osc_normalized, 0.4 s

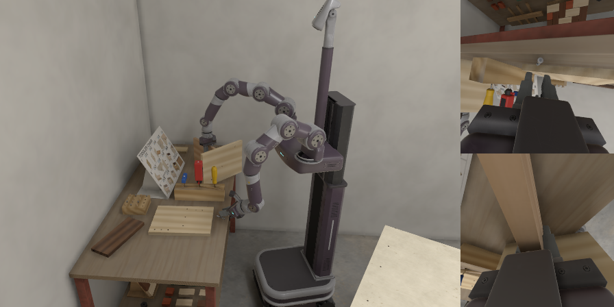R 472 -382 885, -3 6 -100, -86 -50 0, 22. L 457 113 805, 60 -58 -55, 70 72 0, 20. Base. Camera 681 1608 1908, -15 -88 -45, -99 17 0

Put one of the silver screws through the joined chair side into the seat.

[0.000, 0.000, 0.000, 0.000, 0.000, 0.000, 1.00, 0.004, -0.006, -0.128, -0.006, -0.001, 0.009, 0.57, 0.000, 0.000, 0.000]
